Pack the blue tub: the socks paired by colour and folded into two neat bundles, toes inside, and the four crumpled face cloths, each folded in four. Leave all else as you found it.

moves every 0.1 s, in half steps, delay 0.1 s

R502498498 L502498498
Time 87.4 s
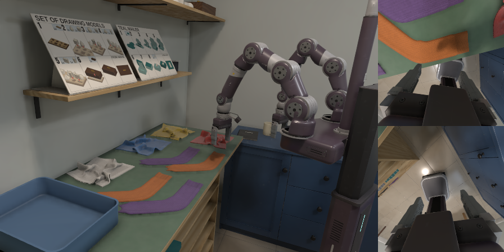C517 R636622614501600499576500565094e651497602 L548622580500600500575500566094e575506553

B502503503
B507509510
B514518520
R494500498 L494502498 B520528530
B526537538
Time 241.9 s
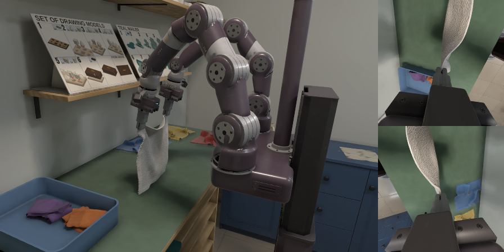C517 R479580546481598508410479537003e546486523 L458580495480598508590521463003e512485451

hold
hold
hold
hold
hold
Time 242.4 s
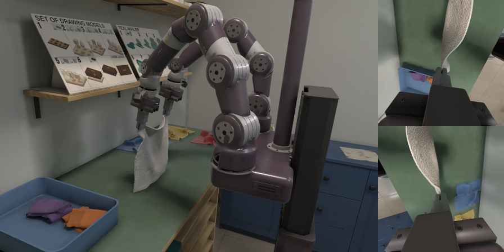C517 R479580546481598508410479537003e546486523 L458580495480598508590521463003e512485451

hold
hold
hold
hold
hold
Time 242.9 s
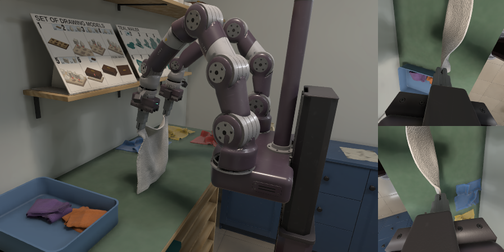C517 R479580546481598508410479537003e546486523 L458580495480598508590521463003e512485451

hold
hold
hold
hold
hold
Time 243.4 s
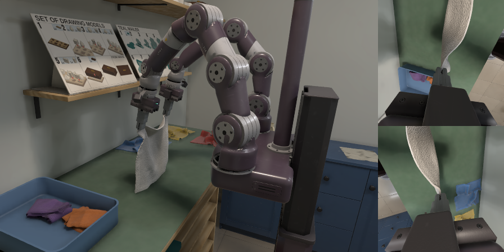C517 R479580546481598508410479537003e546486523 L458580495480598508590521463003e512485451

hold
R502498500 L502498498
R504496502 L502496496
R504496504 L499496492
R504494506 L499496492
R504494506 L499494492
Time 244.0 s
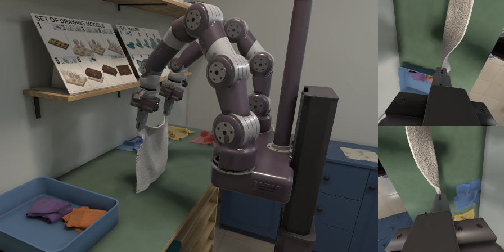C517 R480579547480598508410479537003e546486524 L458580494480598508590521463003e512484450

R504494504 L497494492
R504494504 L499496492
L500496494
hold
R502498500
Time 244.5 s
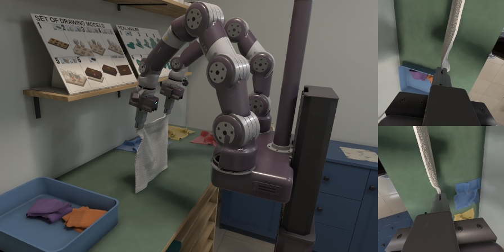C517 R480579548480598508410479537003e547486524 L457579492480598508590521463003e512484450

hold
hold
hold
hold
hold
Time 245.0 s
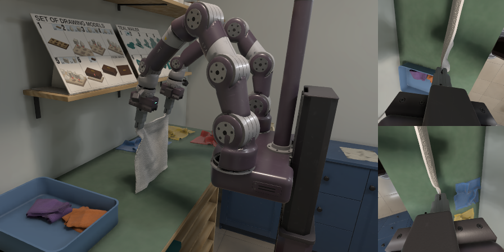C517 R480579548480598508410479537003e547486524 L457579492480598508590521463003e512484450

hold
hold
hold
hold
hold
